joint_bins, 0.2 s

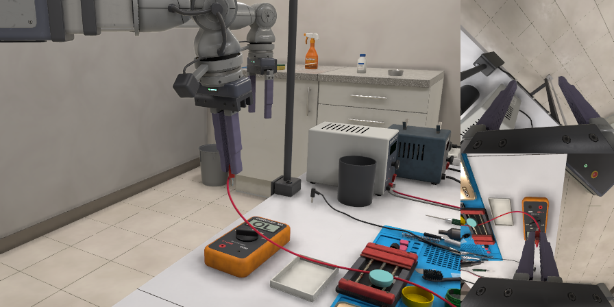R joints 13 17 30 7 -82 -41, 524 -247 170, 16 9 -98, -47 88 0, 8. L joints 0 155 188 0 -90 0, 793 170 166, 0 0 -100, 0 100 0, 80. Torso joints 665. Camera 251 -856 376, 39 88 -27, 91 -41 0

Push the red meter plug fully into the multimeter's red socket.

129 123 123 126 130 145 0 128 128 128 128 128 128 255 128
